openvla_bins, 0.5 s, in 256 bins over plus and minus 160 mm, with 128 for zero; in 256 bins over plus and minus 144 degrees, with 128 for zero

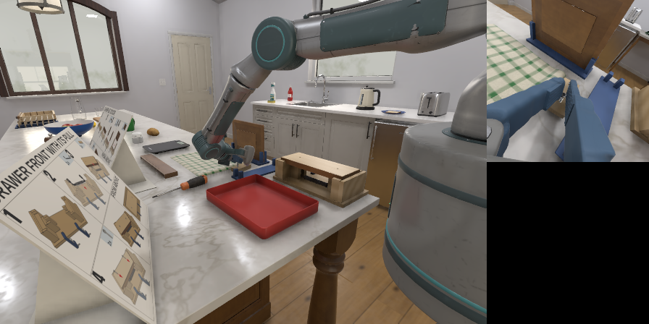R -17 -12 1027, 41 18 89, 89 12 -43, 7. Base. Camera 374, -2 -95 -33

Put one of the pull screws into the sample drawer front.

128 104 120 128 128 128 14 128 128 128
